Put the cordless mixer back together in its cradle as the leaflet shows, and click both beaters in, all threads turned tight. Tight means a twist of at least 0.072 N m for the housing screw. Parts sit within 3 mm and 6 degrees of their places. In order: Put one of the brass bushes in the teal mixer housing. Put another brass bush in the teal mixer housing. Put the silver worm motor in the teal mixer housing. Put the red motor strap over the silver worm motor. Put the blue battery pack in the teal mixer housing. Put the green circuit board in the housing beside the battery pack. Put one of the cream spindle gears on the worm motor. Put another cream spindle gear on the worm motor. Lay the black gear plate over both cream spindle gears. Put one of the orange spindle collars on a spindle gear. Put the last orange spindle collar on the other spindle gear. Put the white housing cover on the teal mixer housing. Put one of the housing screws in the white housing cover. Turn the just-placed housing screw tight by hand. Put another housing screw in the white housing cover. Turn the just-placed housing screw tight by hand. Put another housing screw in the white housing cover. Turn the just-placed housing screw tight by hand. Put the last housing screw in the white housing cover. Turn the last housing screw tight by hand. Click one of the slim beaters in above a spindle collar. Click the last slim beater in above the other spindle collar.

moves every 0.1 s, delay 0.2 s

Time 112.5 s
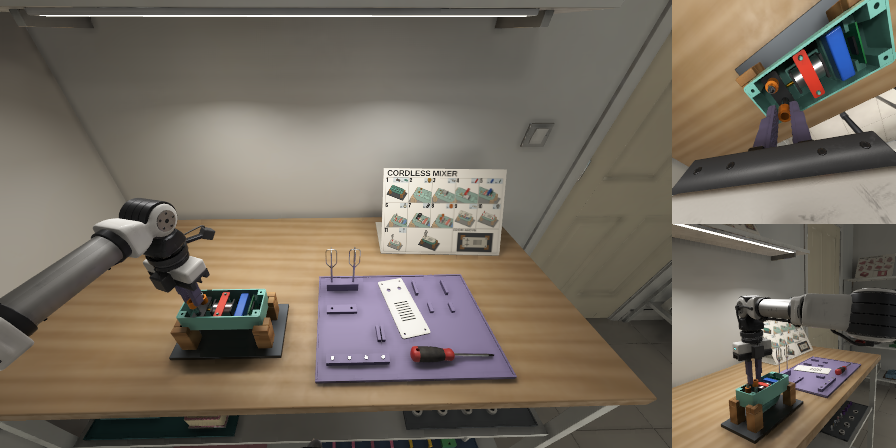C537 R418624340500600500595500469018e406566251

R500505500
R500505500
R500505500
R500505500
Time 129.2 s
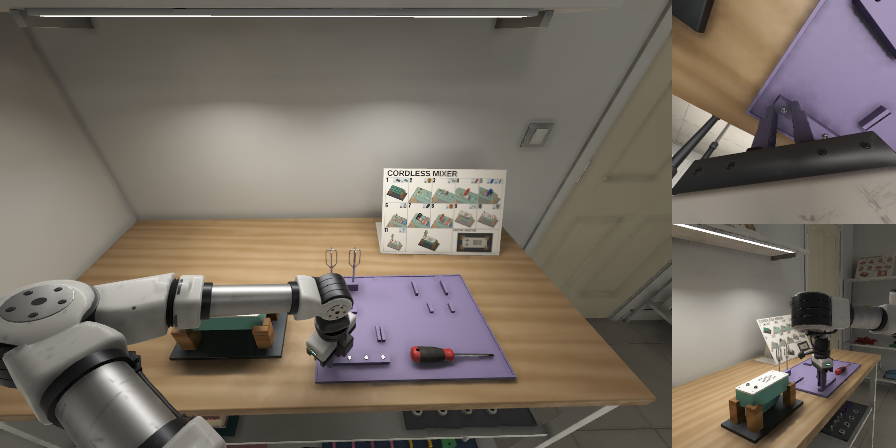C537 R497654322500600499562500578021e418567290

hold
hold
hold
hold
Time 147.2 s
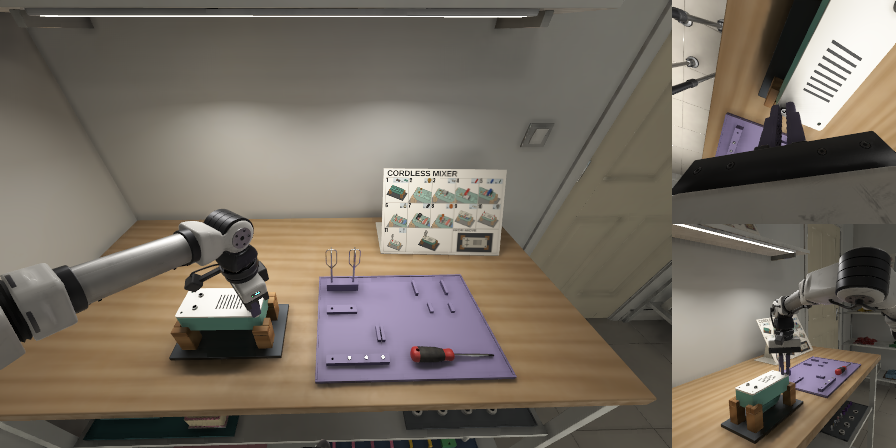C537 R453628336501600500435501576008e412549258

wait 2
R501499500500504500500
R501499500500525500500e496511500
R500499500500548500500
R499499500500559500500
R500499500500561500500
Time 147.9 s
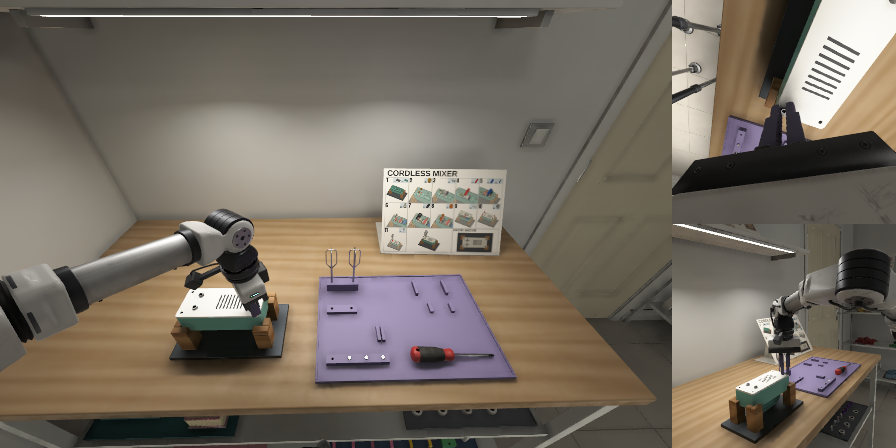C537 R453628336501600500447501585008e411551258

R500500500500561500500
R500500500500561500500
R500499500500561500500
R500499500500561500500
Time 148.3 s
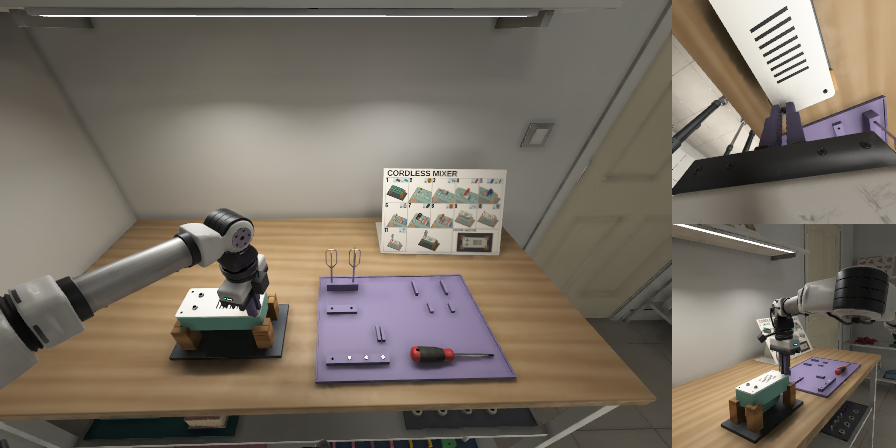C537 R453628336501600499531500595008e409557258

R500499500500561500500e496518500
R500499500500562500500
R500499500500562500500
R500499500500561499500
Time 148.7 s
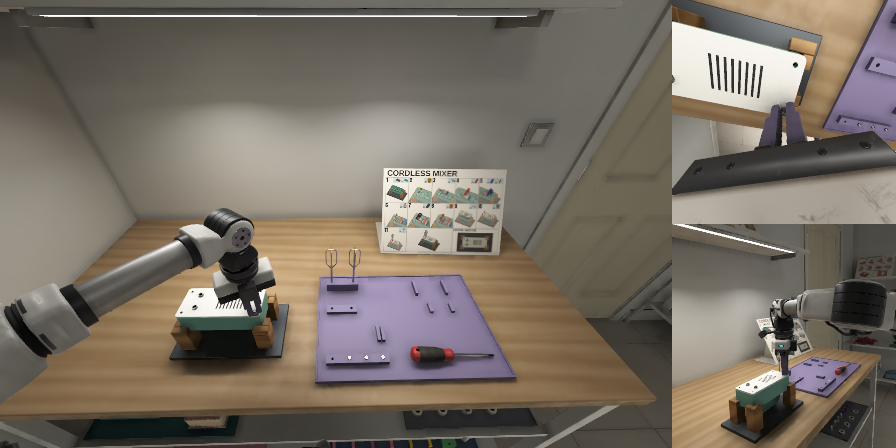C537 R453628336500600499594500535008e408564259

R500500500500561499500
R500500500500562500500
R500499500500562500500
R500499500500561500500
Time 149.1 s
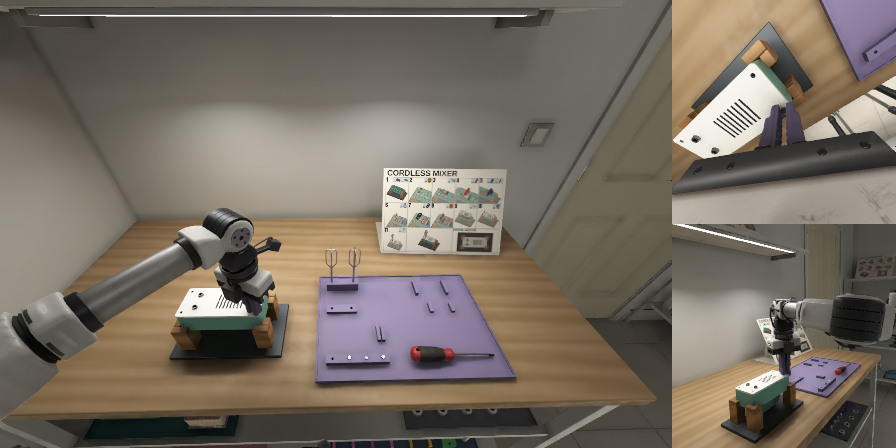C537 R453628336501600499579499439008e407570259

R500499500500561500500
R500500500500561500500
R500499500500561500500
R500499500500562499500
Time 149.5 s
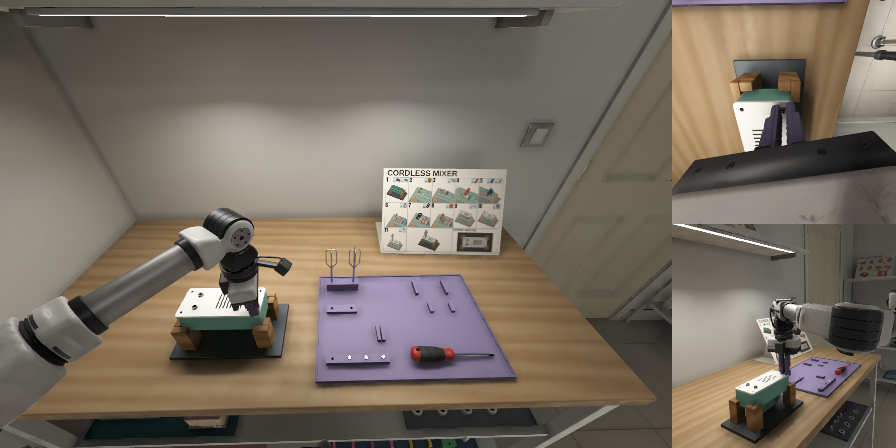C537 R453627336501600499513499401008e407572259

R500500500500562499500
R500500500501561500500
R500499500501561500500
R500499500500561500500e500509502
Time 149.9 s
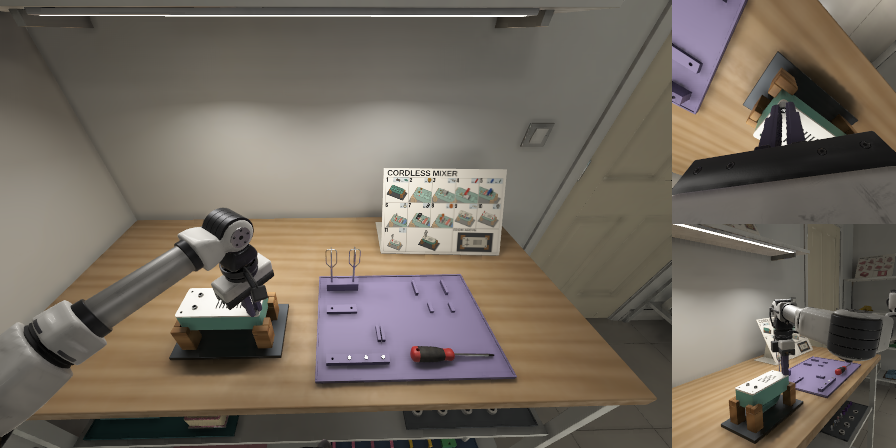C537 R453628336501600499431500428008e406576260

R500499500500562500500
R500499500500558500500
R500500500500536500500
R500500500500514500500
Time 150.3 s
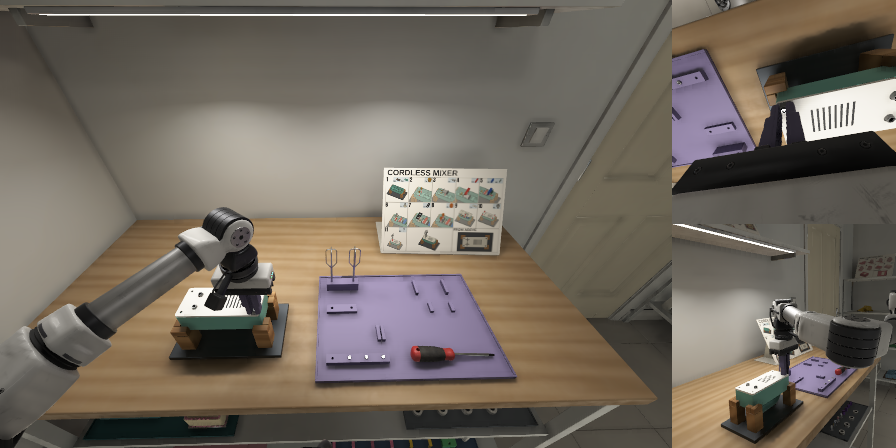C537 R453627336501600499400501509008e406579260

hold
hold
R500499499500499500510
R500499499500499500506
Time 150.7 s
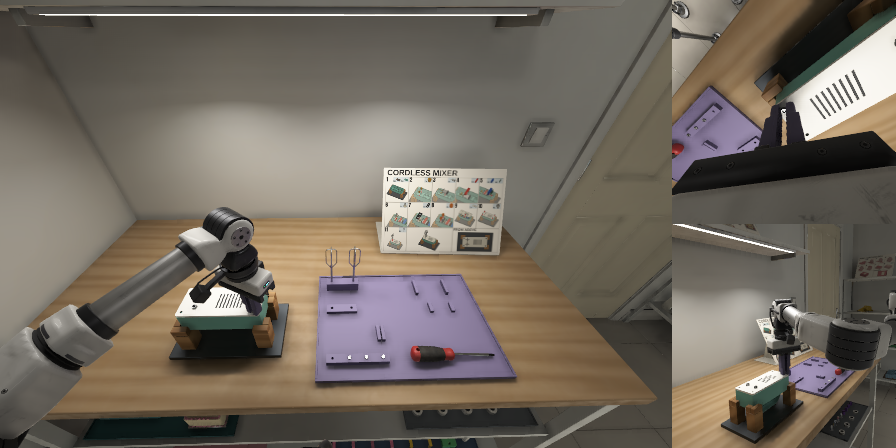C537 R453627336501600499409501541008e406579260

hold
hold
R500500500500496500500
R500501501500475500500
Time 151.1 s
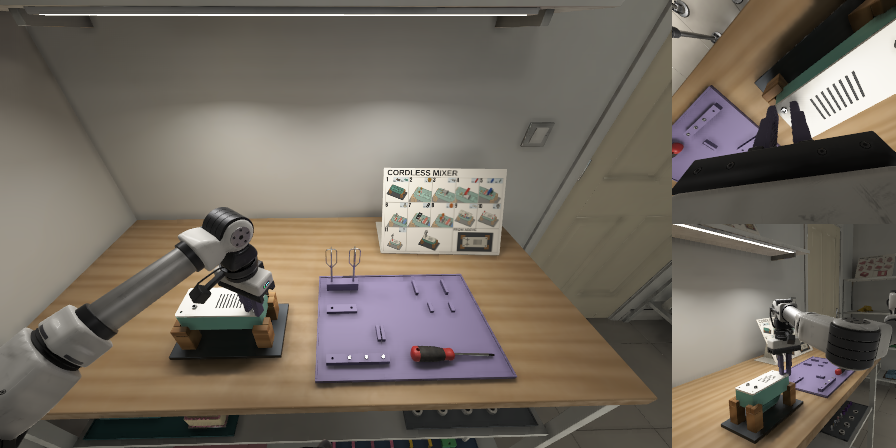C537 R453627336501600499408501540018e406579260

R500500500500453500500
R500500500500441500500
R500500500500439500500
R500500500500439500500e500495499
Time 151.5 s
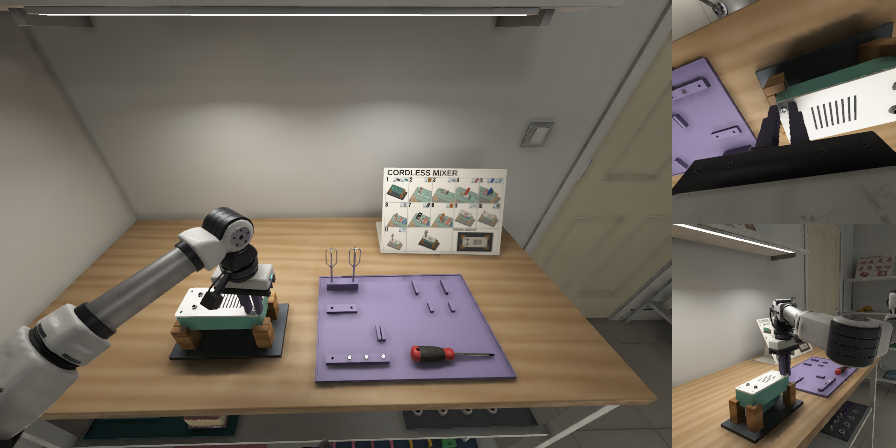C537 R453627336501600499400501496014e406578260

R500500500500439500500
R500500500500438500500
R500500500500438500500
R500500500500439500500
